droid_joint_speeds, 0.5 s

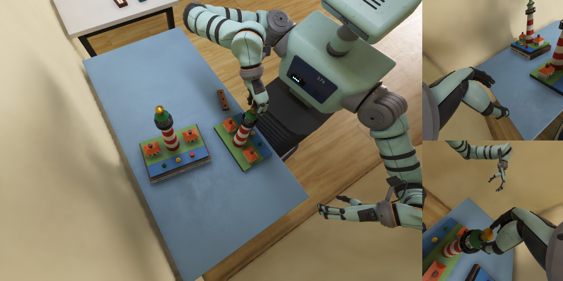R joints 99 60 -48 120 129 -86 36, 408 -34 304, 0 0 -100, 25 97 0, 21, tips 13 16 104, 13 62 105, 5 37 62. L joints 17 63 32 122 131 -110 58, 413 333 220, -13 -41 -90, -96 30 0, 59, tips 12 -4 104, 18 -76 105, 4 -75 105. Torso joints 165. Base. Camera 749 113 819, -29 -27 -92, -76 65 5

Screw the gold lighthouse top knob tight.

[-0.10, -0.26, 0.10, -0.42, 0.69, -0.44, -1.06, 1.00, 0.000, 0.018, 0.000, 0.000, -0.011, -0.001, 0.000, 0.000, 0.000, 0.00, 0.00, 0.00, 0.01, 0.00, 0.00, 0.00, 0.26, 0.000, 0.000, 0.000, 0.000, 0.000, 0.000, 0.000, 0.000, 0.000, 0.000, 0.000, 0.000, 0.000]
